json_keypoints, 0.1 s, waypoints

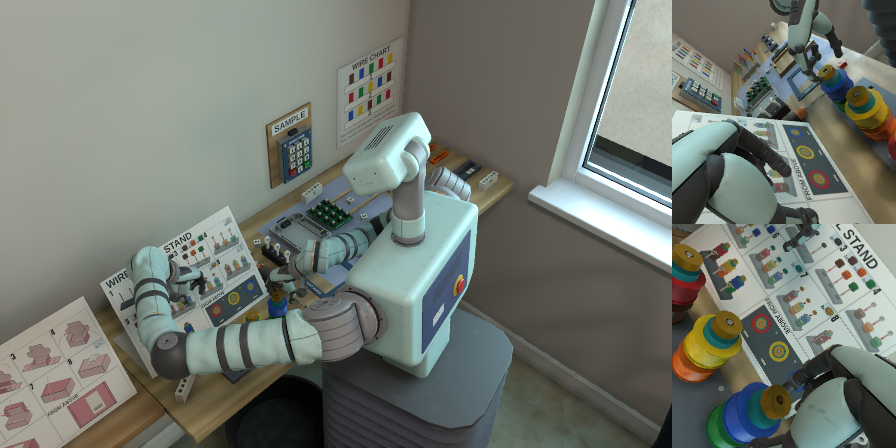R 359 -5 118, 1 0 -100, 100 9 1, 29, tips 12 12 104, 12 69 105, 5 37 62. L 509 149 176, 0 0 -100, 9 100 0, 22, tips 13 -15 105, 13 -63 105, 5 -37 62. Base. Camera -379 940 1441, 39 -63 -67, -85 -52 0
{"right": {"points": [358.3, -4.8, 237.9, 334.9, -6.8, 117.8, 383.4, -2.6, 118.1], "thumb": [12.5, 11.5, 104.4], "index": [12.4, 69.0, 105.3], "middle": [5.4, 36.7, 62.5]}, "left": {"points": [509.5, 148.9, 295.7, 511.4, 169.8, 175.8, 507.6, 128.3, 175.7], "thumb": [13.2, -15.4, 104.6], "index": [12.8, -62.6, 105.4], "middle": [5.4, -36.6, 62.1]}, "base": [0.0, 0.0, 0.000]}

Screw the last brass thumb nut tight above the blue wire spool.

{"right": {"points": [347.4, -22.6, 237.3, 324.2, -30.6, 117.3, 370.6, -15.7, 117.3], "thumb": [12.5, 11.4, 104.4], "index": [12.4, 67.3, 105.3], "middle": [4.7, 36.2, 62.3]}, "left": {"points": [509.6, 148.3, 295.7, 511.5, 169.5, 175.8, 507.6, 128.0, 175.7], "thumb": [13.1, -15.5, 104.6], "index": [13.1, -62.7, 105.4], "middle": [5.4, -36.7, 62.3]}, "base": [0.6, 0.8, -0.001]}
